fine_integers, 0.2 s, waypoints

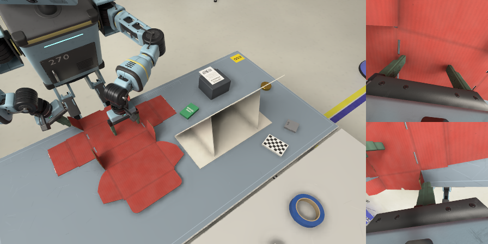R 408 -153 61, 1 37 -93, -3 -93 -37, 0. L 535 51 15, 1 0 -100, -1 -100 0, 104. Base. Camera 1196 -115 879, -49 36 -80, 59 81 0
40823,-15282,6110,-27596,394,-28,0,53471,5129,1479,31415,-195,150,10408,0,0,0

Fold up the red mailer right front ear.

41119,-10833,6808,-27859,397,-4,50,53455,5228,-18,31447,-91,62,10441,-1,-3,1
